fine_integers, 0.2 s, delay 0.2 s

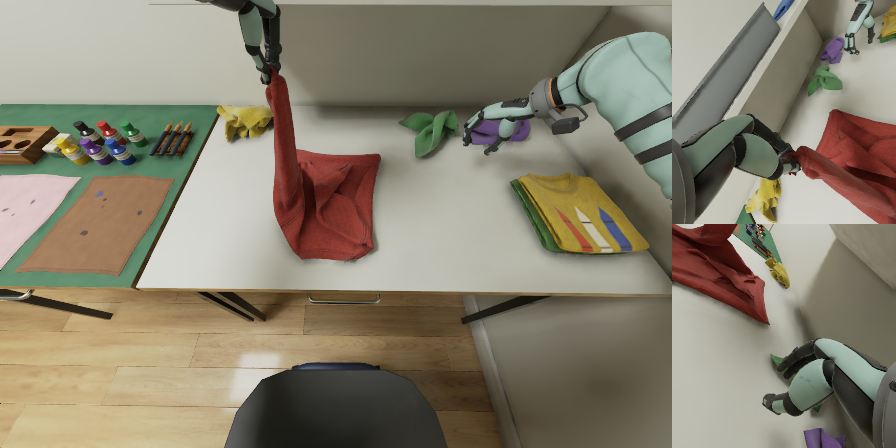R 635 -316 892, 0 0 -100, 69 72 0, 33, tips 13 16 104, 17 62 106, 3 62 105. L 597 99 1057, 0 0 -100, -88 48 0, 0, tips 13 -29 105, 18 -41 105, 3 -38 105. Base. Head 0 41. Camera 221 -1 1221, 53 0 -85, 0 -100 0
63490,-31635,89212,-11744,-29135,-20,3309,1285,1642,10421,1743,6223,10555,311,6198,10545,59659,9887,105668,-16020,27004,-55,0,1345,-2936,10525,1802,-4137,10526,311,-3808,10509,0,0,0,14,7219

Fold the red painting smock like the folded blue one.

63491,-31622,89214,-11746,-29136,-7,3298,1309,1600,10434,1740,6218,10557,305,6275,10489,59706,7960,105866,-15848,27118,-43,0,1951,-7335,7627,1369,-1305,8685,478,-2397,9508,10,9,0,-3,7216
